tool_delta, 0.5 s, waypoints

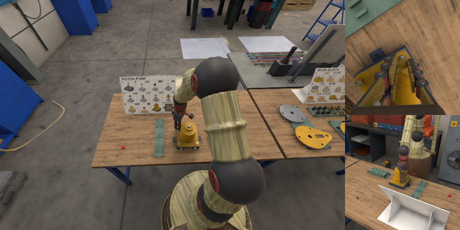R 45 811 524, 0 100 -1, 43 1 91, 18. Base. Camera 1737, 0 79 61, 100 0 0

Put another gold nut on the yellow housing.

R501499505500500500490 B500500500
